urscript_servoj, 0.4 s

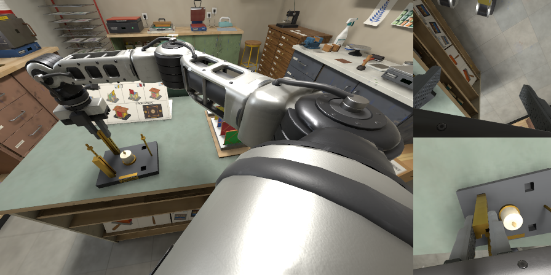R joints 91 17 -94 59 -88 88 79, 569 -114 128, 0 -1 -100, -60 -80 1, 18. L joints 136 49 -94 135 -48 91 -95, 237 149 300, 0 0 -100, 0 100 0, 110. Torso joints 469. Base. Head -53 47. Camera 88 -64 462, 41 -55 -73, -80 -60 0
servoj([1.5903, 0.2937, -1.6326, 1.0223, -1.5287, 1.5380, 1.3763]) # right
rq_move(214) # right
servoj([2.3653, 0.8586, -1.6426, 2.3588, -0.8304, 1.5826, -1.6529]) # left
rq_move(0) # left
set_torso([0.469])
set_base([0.000, 0.000, 0.0000])
set_head([-0.9242, 0.8145])

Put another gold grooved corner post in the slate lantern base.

servoj([1.5747, 0.2919, -1.6378, 1.0219, -1.5367, 1.5220, 1.3779]) # right
rq_move(255) # right
set_base([0.000, 0.000, 0.0002])
set_head([-0.9224, 0.8144])
